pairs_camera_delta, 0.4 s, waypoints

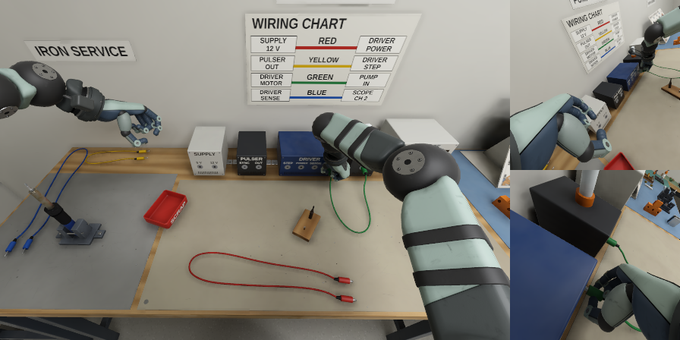R 245 14 741, -30 39 87, 92 37 15, 1, tips 11 30 88, 15 49 91, 5 38 53, -9 36 47. L -236 -69 506, 40 76 51, -43 64 -63, 12, tips 14 -22 91, 14 -56 92, 6 -37 63, -8 -34 56. Base. Head 0 45. Camera 570, 0 -71 -71

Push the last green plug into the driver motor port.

R: position x=-2 y=-19 z=+11 rotation rx=-0.5 ry=+1.8 rz=+1.7 grip=-1 thumb thumb_x=+8 thumb_y=+25 thumb_z=-18 index index_x=+7 index_y=-24 index_z=-21 ring ring_x=+0 ring_y=-1 ring_z=+0 | L: position x=+0 y=-1 z=+2 rotation rx=-0.1 ry=+0.0 rz=+0.0 grip=+1 thumb thumb_x=+0 thumb_y=+1 thumb_z=+0 index index_x=+0 index_y=+0 index_z=+0 middle middle_x=+0 middle_y=+0 middle_z=+0 ring ring_x=+0 ring_y=+0 ring_z=+0 | base forward=+0 left=+0 turn_left=+0.0
